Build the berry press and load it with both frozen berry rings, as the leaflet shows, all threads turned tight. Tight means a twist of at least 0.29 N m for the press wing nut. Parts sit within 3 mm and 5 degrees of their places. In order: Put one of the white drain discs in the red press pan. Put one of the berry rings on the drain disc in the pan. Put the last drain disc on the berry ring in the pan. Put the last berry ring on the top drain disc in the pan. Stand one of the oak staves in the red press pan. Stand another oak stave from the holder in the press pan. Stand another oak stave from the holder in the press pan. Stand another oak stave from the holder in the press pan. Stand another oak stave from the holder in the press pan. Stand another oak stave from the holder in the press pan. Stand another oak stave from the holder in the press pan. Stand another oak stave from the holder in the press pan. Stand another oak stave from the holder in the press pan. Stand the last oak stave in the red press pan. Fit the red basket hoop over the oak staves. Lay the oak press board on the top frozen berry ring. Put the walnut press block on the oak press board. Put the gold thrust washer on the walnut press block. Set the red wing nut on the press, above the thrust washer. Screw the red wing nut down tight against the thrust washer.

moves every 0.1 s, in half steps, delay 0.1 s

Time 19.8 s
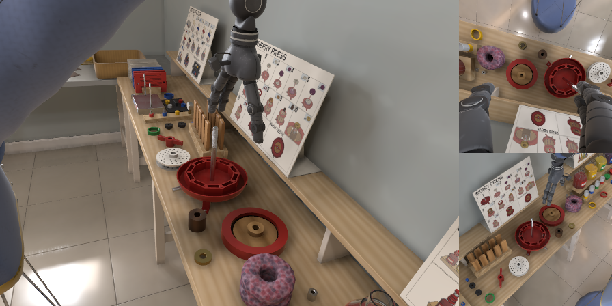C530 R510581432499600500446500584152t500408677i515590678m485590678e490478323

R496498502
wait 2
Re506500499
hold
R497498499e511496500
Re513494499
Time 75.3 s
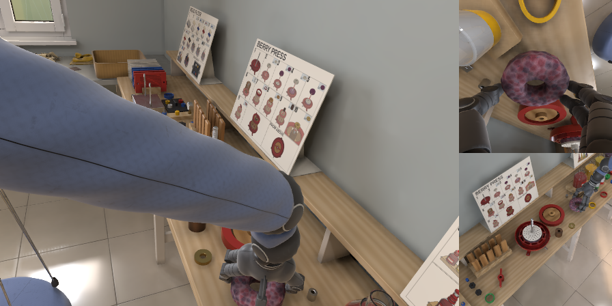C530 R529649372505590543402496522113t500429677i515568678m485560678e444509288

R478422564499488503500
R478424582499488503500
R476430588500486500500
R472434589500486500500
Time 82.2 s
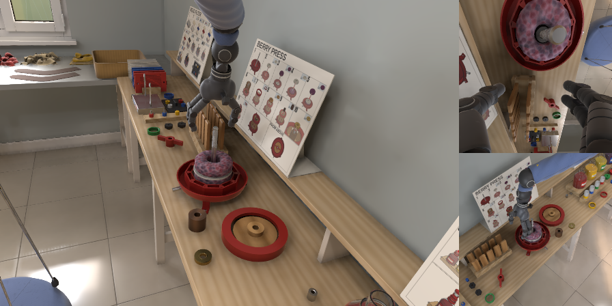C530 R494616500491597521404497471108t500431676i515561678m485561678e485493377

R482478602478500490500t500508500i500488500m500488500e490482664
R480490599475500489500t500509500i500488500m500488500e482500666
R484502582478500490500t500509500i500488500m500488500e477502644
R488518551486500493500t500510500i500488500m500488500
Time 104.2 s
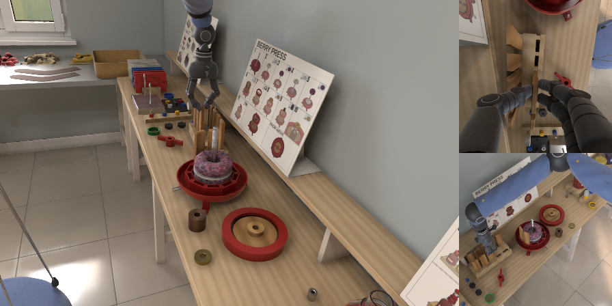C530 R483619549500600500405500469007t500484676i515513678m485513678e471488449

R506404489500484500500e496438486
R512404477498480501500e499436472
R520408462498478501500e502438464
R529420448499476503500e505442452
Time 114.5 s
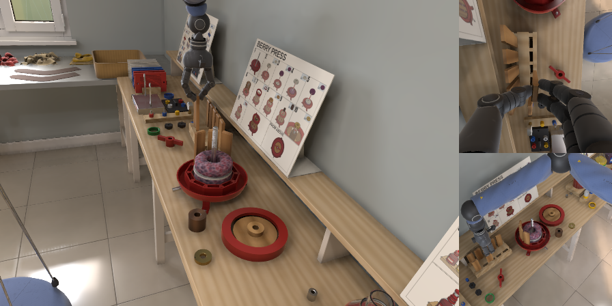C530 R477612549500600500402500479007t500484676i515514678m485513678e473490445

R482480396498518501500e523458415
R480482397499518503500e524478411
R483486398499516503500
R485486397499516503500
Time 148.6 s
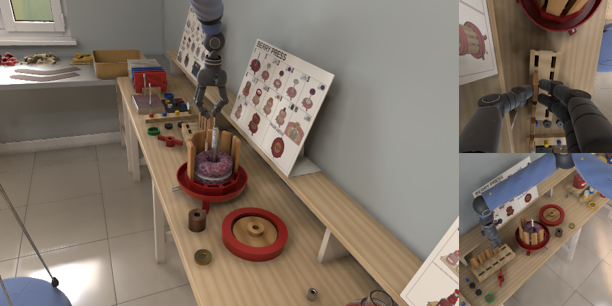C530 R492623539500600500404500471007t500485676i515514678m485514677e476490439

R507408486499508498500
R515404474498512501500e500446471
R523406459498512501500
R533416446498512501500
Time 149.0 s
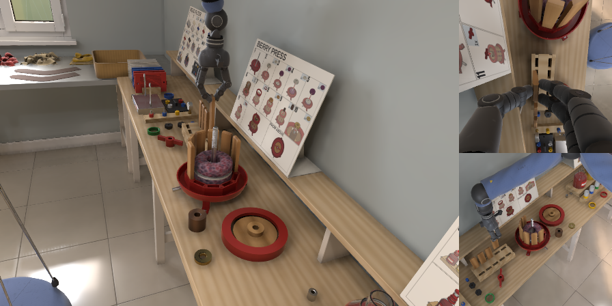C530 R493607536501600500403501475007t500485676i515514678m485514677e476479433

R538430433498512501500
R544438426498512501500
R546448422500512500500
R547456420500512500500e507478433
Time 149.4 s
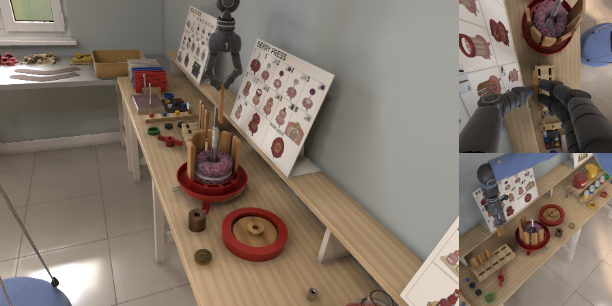C530 R502588522500600500401500485007t500485676i515514678m485514677e478470419

R551462418498510501500
R550466416498510501500
R551474414498512501500
R550480410500512500500
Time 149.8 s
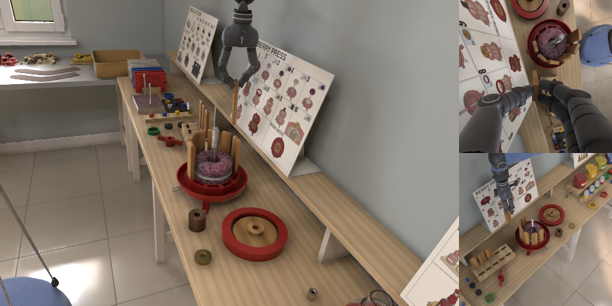C530 R514581504500600500400500493007t500485676i515514678m485514677e480465403

R547490409500512500500e504500435
R542500407497514499500
R528520411497516499500
R512544420500518500500
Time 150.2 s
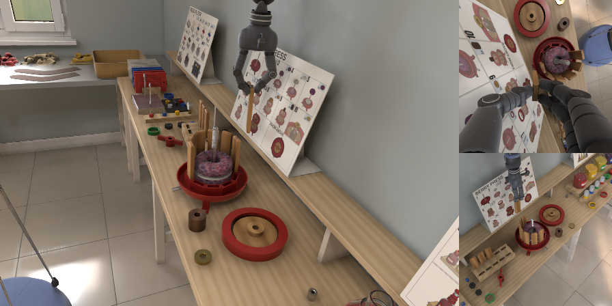C530 R525579484500600500400500503007t500485676i515514678m485514677e480465387

R490568439500518500500
R471584460499516498500e509548465
R460588483499514498500e509546485
R455580498500512500500
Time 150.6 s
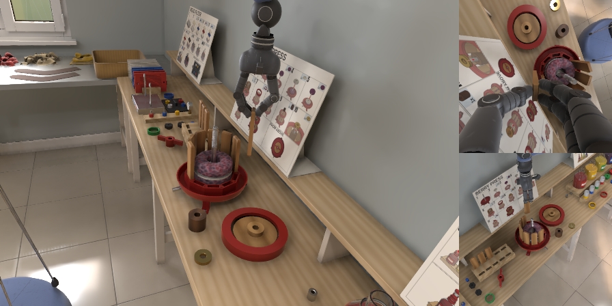C530 R524593470500600500401500516007t500485676i515514678m485514677e482473375

R461566502500508500500
R473548503500506500500
R486522502
R494504501
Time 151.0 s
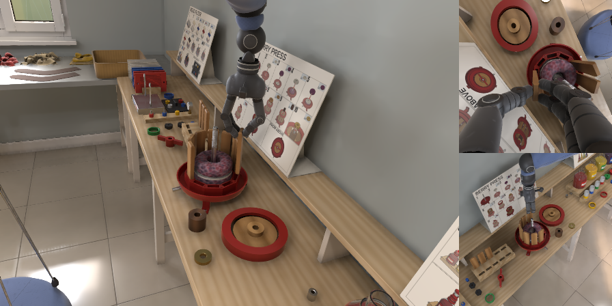C530 R517608470500600500403500523007t500485676i515514678m485514677e483481374

hold
hold
hold
hold
R497508503499502503500
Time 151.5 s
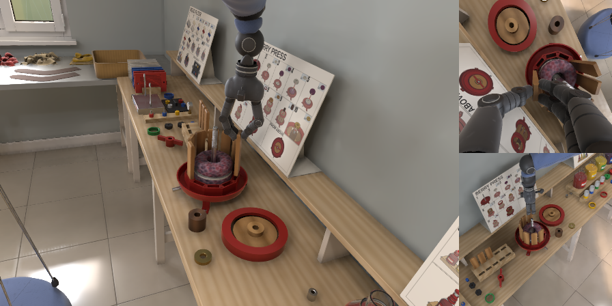C530 R517609470500600500403500523007t500485676i515514678m485514677e483482374

R497518503500502504500
R497522503500502504500
R496518502
R496522500
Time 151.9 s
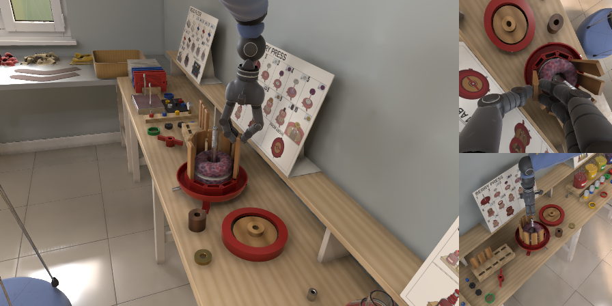C530 R517612470498600500403498524007t500485676i515514678m485514677e484484376

R497526499
R498526501
R496524502
R496514500
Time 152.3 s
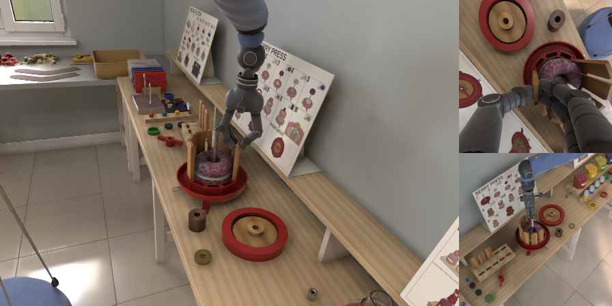C530 R517619470497600499403497524007t500485676i515514678m485514677e485488377

hold
hold
hold
Rt500510496i500491496m500493497
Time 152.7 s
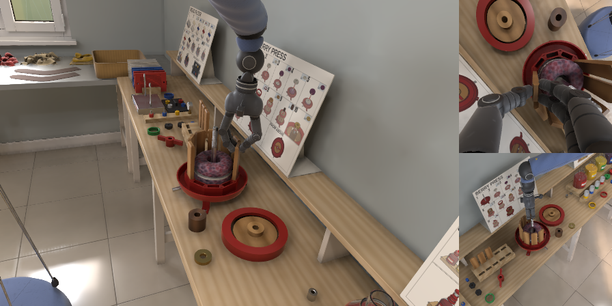C530 R516621470497600500403497524007t500485676i515514678m485514677e485489377

Rt500503499i500497499m500497499
Rt500499500i500501500m500501500
R496492502t500498500i500502500m500502500
R496470502500498500500t500497500i500503500m500503500e498484501
R495442504500496500500t500496500i500504500m500504500e496470502
R492416517500490500500t500494500i500506500m500506500e494456507
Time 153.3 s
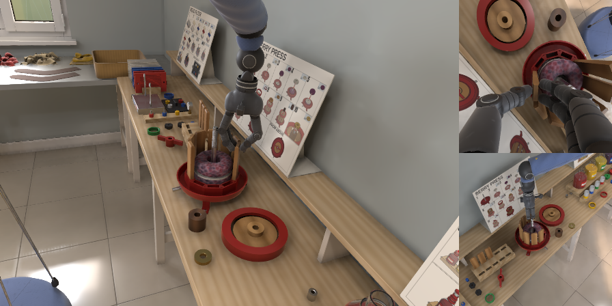C530 R516620470497600500403497524011t500483676i515516678m485516678e484488377

R486406533500484500500e494450520
R476416559499480498500
R467438583499478498500
R463464600500478500500i500501500
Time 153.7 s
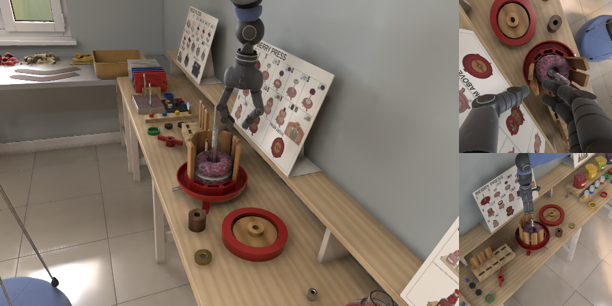C530 R514601477498600500401498514023t500477676i515522678m485522678e483477380

R462486602500480500500e498494593
R462500600499484498500e495500596
R460508601499484498500e493508597
R460516601502484499500e492518595
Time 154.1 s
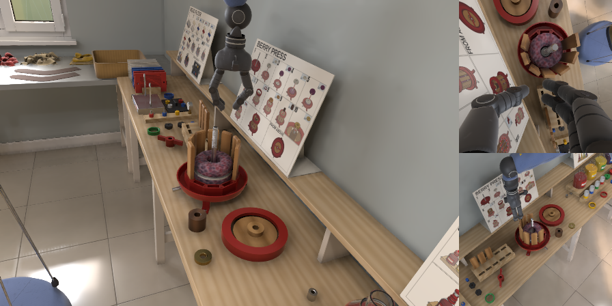C530 R507597499498600499400498499024t500476676i515522678m485523678e482474399

R462518600502486499500e490522594
R462522600502486499500e485524599
R460526601501486497500
R462528600501486497500
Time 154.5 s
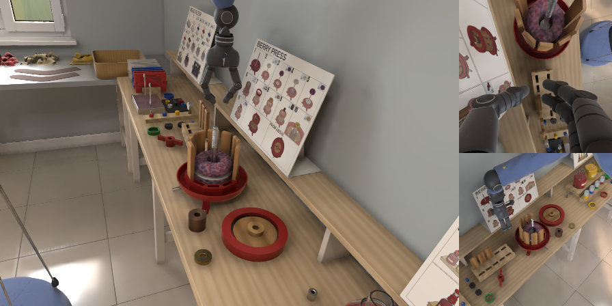C530 R499602520498600499401498488024t500476676i515522678m485523678e480477420

R463528600502484499500
R464534595502484499500
R465538588501486497500
R474540560501490497500e476530563
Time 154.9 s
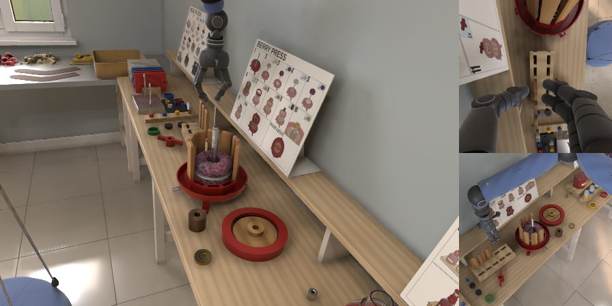C530 R491609542499600499403499476024t500476676i515522678m485523678e474483441

R487538530503494497500
R494522507
R497506499502500499500
hold
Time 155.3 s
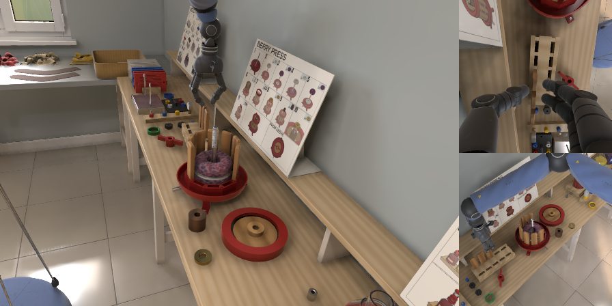C530 R488617550500600500404500471024t500476676i515522678m485523678e471488450

hold
hold
R498514501
R500528500500498500500
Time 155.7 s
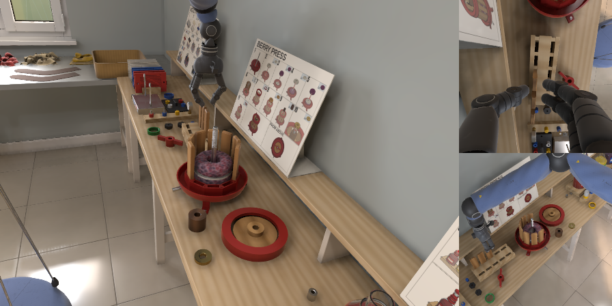C530 R488617550500600500404500471024t500476676i515522678m485523678e471488450

R500536500
R498534501
R496532500
R496522500
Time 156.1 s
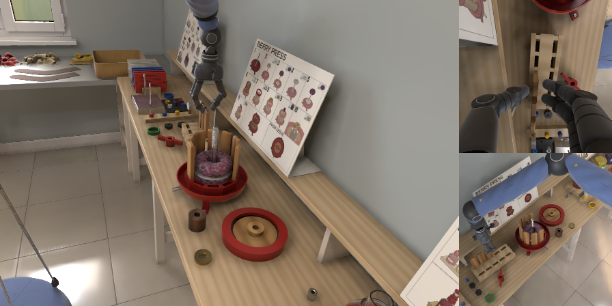C530 R488624550500600500404500470024t500476676i515522678m485523678e471493451

R496510502
hold
hold
hold
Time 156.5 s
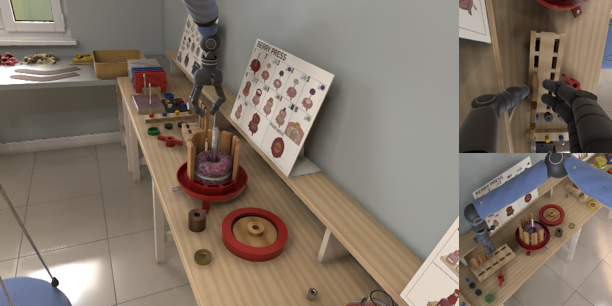C530 R488628550500600500404500470024t500476676i515522678m485523678e471495451

hold
Rt500504500i500495500m500496500
hold
Rt500504500i500495500
Rt500504500i500495500m500496500
Rt500504500i500495500m500496500
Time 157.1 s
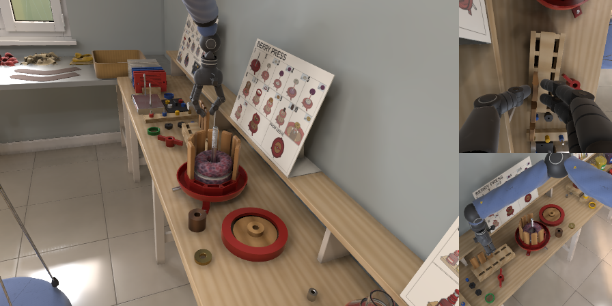C530 R488628550500600500404500470016t500480676i515518678m485519678e471495451

Rt500504501i500495500
Rt500504501i500494500m500496501
Rt500499500i500500499m500496501
Rt500502499i500498499m500499500
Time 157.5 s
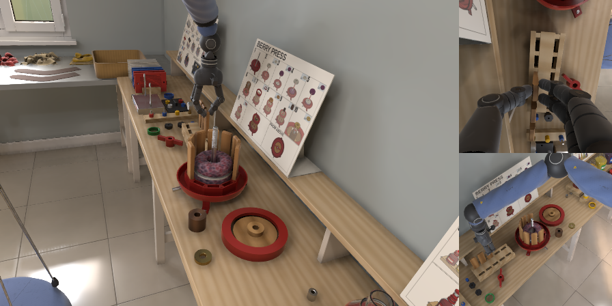C530 R488628550500600500404500471009t500483677i515514679m485516678e471495451

Rt500508497i500494498m500497498
Rt500514494i500490496m500494496
Rt500517493i500487495m500490495
R497484499
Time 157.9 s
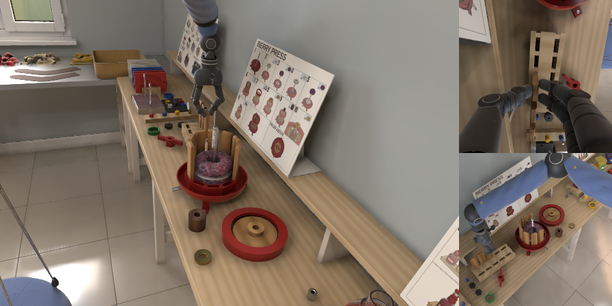C530 R488628550500600500404500471008t500484677i515514678m485515678e471495451

R497458499t500515494
R497432499500498500500m500490496
R498416495500494500500e498450495
R497408477500490500500e502438479
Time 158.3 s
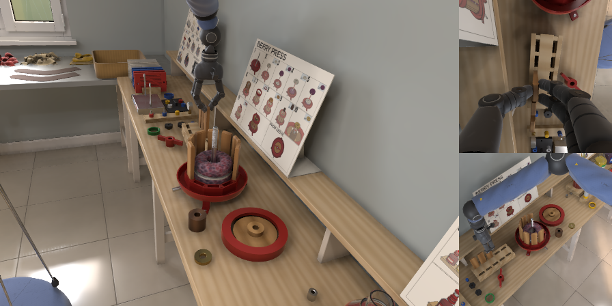C530 R488620550500600500405500470007t500485677i515514678m485515678e471490450

R496406456500484500500
R495412434498480501500
R497420420498480501500
R498428413498480501500
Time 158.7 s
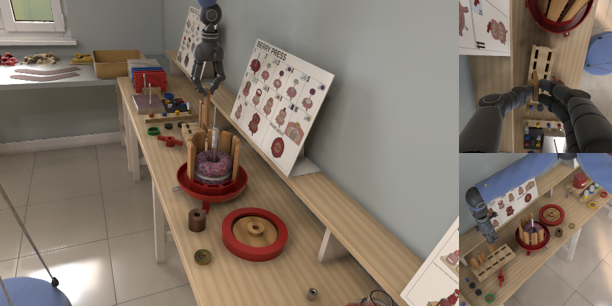C530 R488601541501600500408501460007t500485676i515514678m485515678e473475439

R498438407498480501500
R496444403499482503500e511454407
R495448401499482503500
R495450399498482501500
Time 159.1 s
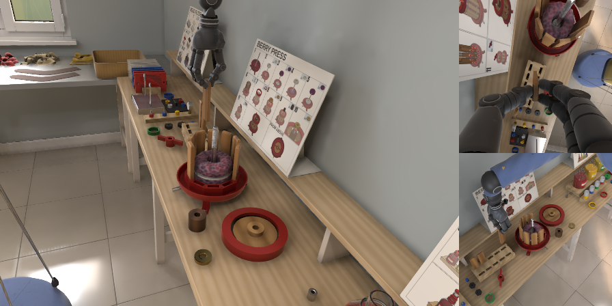C530 R488588522501600501415501447007t500485676i515514678m485515678e476463418

R495452395498482501500
R496456397498482501500
R497460394498482501500e495472399
R497464394496482502500e491476401
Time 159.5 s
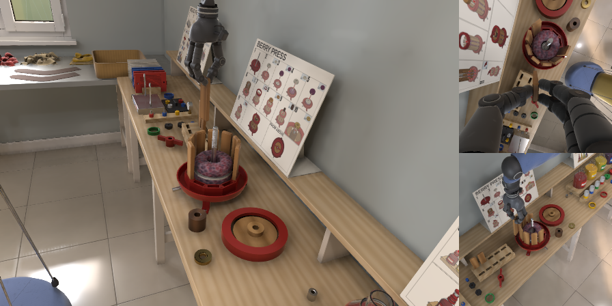C530 R487578499501600501423501436007t500485676i515514678m485515678e477456395

R497466394496480502500e489482402
R496476392498478501500e487490398
R495484391498478501500e486498395
R495510399498476501500e490514408
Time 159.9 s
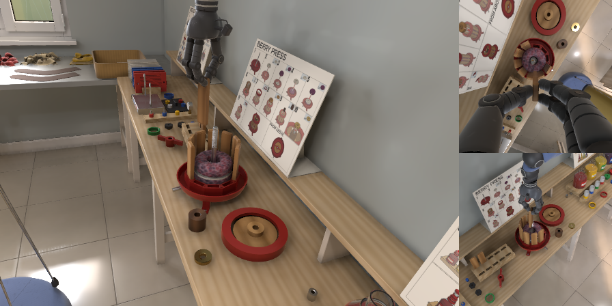C530 R487572476501600501433501425007t500485676i515514678m485515678e474451372

R496544417498474501500e498530431
R497576444498478501500e510544463
R498598477e520554496
R497606497498498501500e524560515
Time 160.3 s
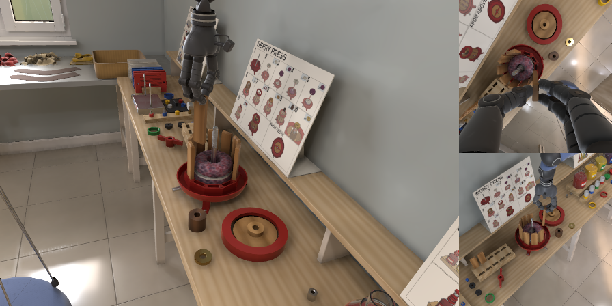C530 R487580458500600501448501415007t500485676i515514678m485515678e473456357

R496608502e524562520
R496592500e522566510
R495570498e519570498
R495542498e513558490
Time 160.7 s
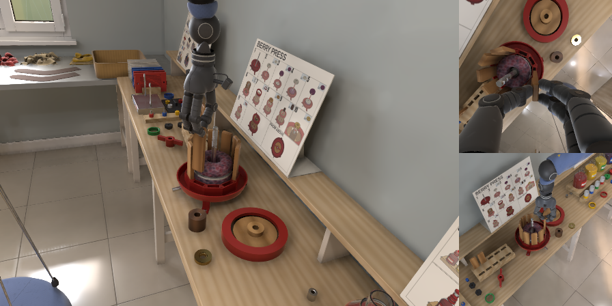C530 R487601457499600499448499414007t500485676i515514678m485515678e478468361

R497516499e506532493
hold
hold
R497496503
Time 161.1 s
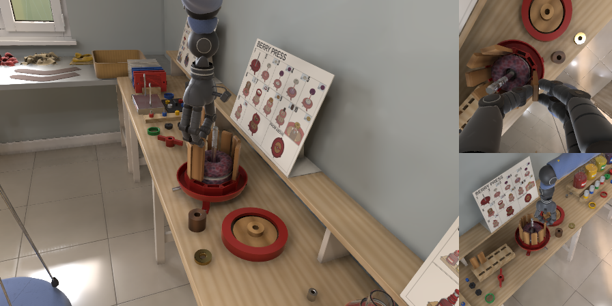C530 R487609457500600500448500414007t500485676i515514678m485515678e480475360

hold
hold
hold
R499506503499502498500
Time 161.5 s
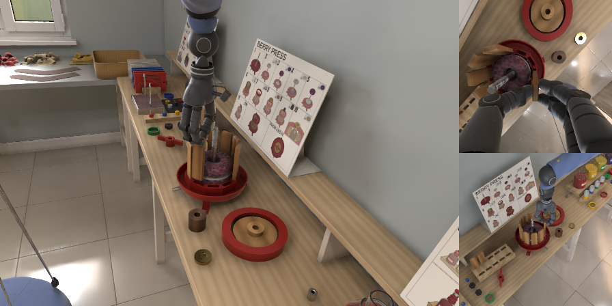C530 R487609457500600500448500414007t500485676i515514678m485515678e480475360

R501516506497506499500
R501520506497506499500
R500520504497504499500
R498524501
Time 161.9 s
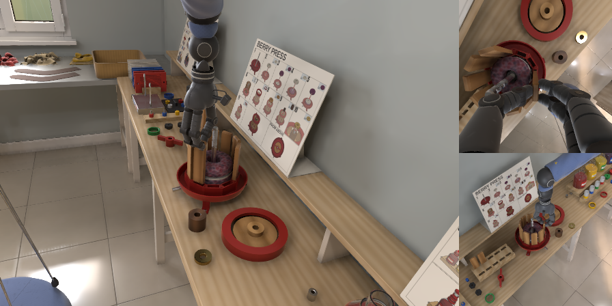C530 R488613458501600498445499416007t500485676i515514678m485515678e481477363

R497526499
R497526499
R496526502
R496516502
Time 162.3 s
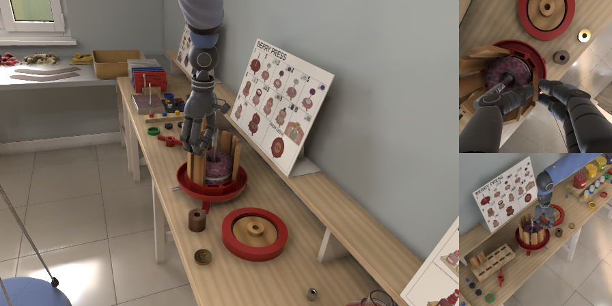C530 R488619458501600498445498416007t500485676i515514678m485515678e482480365

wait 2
Rt500510496i500491497m500491497
Rt500504499i500497499m500497499
Rt500499500i500501500m500501500
R496494500t500498500i500502500m500502500
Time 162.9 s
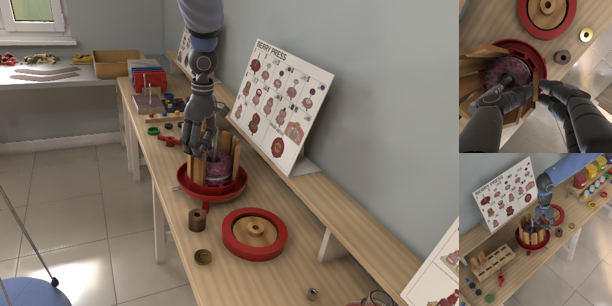C530 R488621458501600498445499416008t500485677i515514678m485515678e482482365

R489474500500502500500t500497500i500503500m500503500
R480452504500506500500t500496500i500504500m500504500e494474492
R466442531500514500500t500493500i500507500m500506500e497470519
R455446562500522500500m500504500e503478547
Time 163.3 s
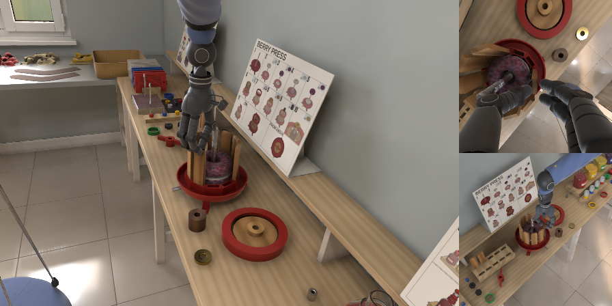C530 R486614459501600498442499418015t500481677i515518679m485519678e481479364

R466460590500524500500e507488576
R480476603500524500500e508498593
R491486611500522500500e507504600
R496492609500520500500e505510599
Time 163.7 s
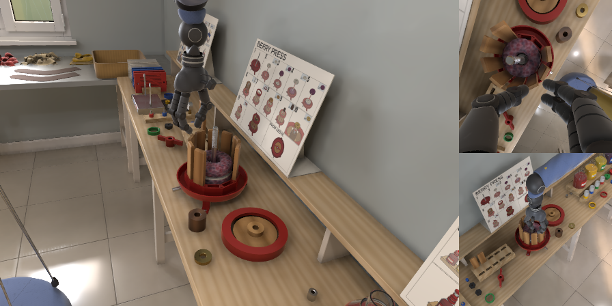C530 R480607478501600498429499430024t500476677i515523679m485522678e483475379

R500496607502518499500e501512596
R501496609502518499500
R502498608502518499500
R502502608502516499500
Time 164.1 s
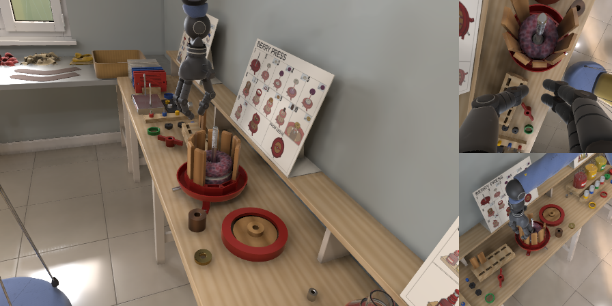C530 R480607502500600498420499441024t500476677i515523679m485522678e483476401

R503502610502516499500
R506502611501516497500e481518600
R507504609501516497500e477520600
R505504609504518498500e474526599
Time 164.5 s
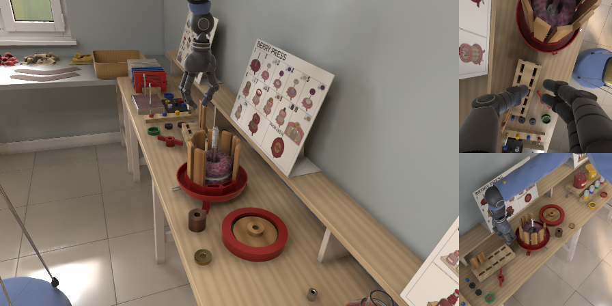C530 R481608523499600498414499450024t500476677i515523679m485522678e480480423

R504506608504518498500
R505508609501518497500
R506514607501518497500
R505518601501516497500
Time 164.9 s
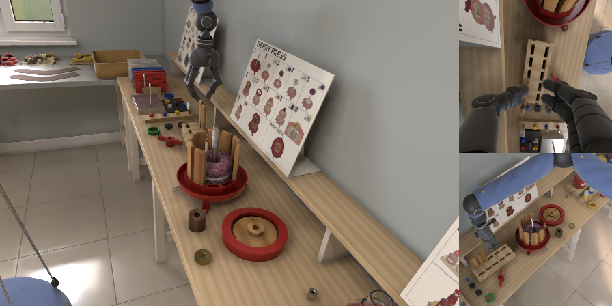C530 R483610546499600499408499462024t500476677i515523679m485522678e473485445

R503528566503512497500
R499530533503508497500
R500522509
hold
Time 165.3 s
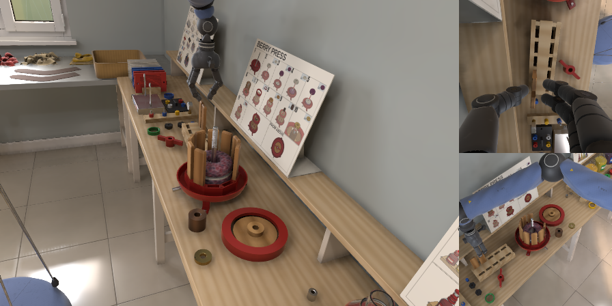C530 R484616562500600499404499471024t500476677i515523679m485522678e466493460

hold
hold
R496498502500500500500
hold
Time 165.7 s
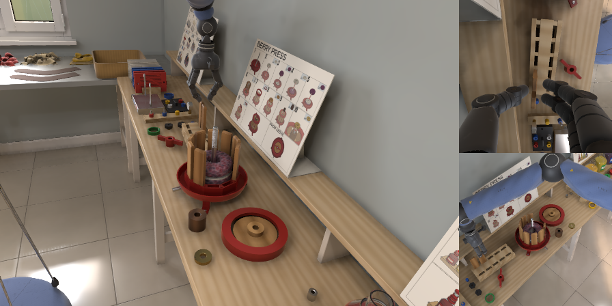C530 R484617562500600500404500471024t500476677i515523679m485522678e466494460

hold
hold
hold
hold
R497498499
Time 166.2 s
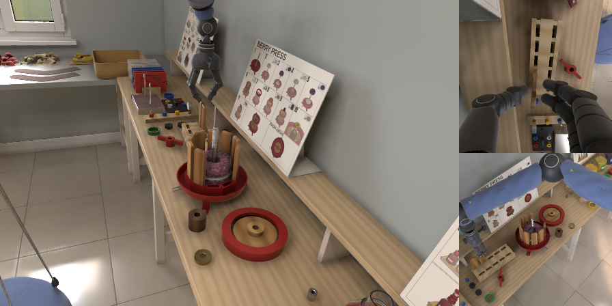C530 R484617562500600500404500471024t500476677i515523679m485522678e466494460

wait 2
R497496499
hold
R498500501
R496514502
R496528502
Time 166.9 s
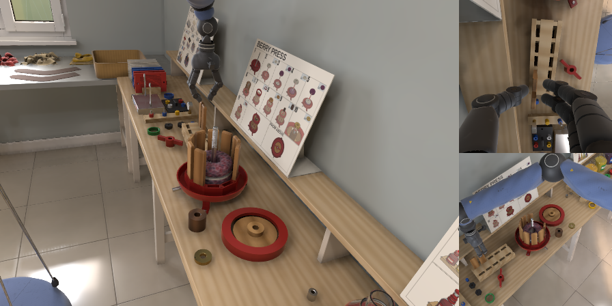C530 R484617562500600500404500471024t500476677i515523679m485522678e466494460

R498536501
R498536501
R496530502
R496522500e494516511
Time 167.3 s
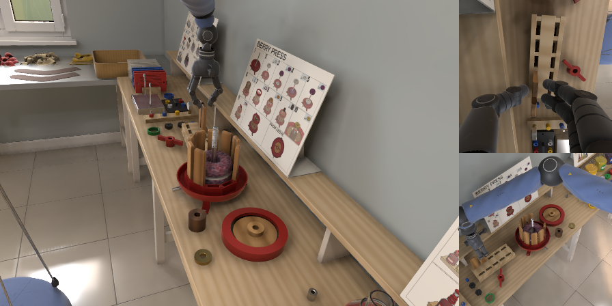C530 R485624562500600500404500471024t500476677i515523679m485522678e466499461

R497512499
hold
hold
hold
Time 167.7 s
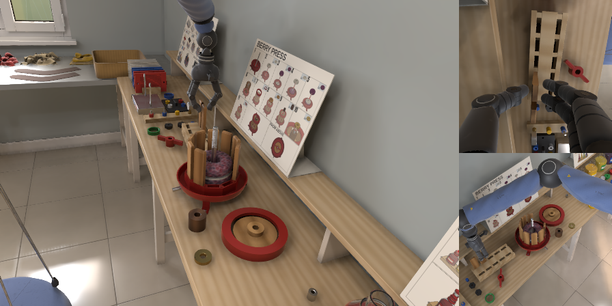C530 R484628562500600500404500471024t500476677i515523679m485522678e465500462

hold
Rt500505499i500495499m500496500
Rt500506499i500494499
Rt500506500i500494500m500496501
Rt500504500i500495500m500496500
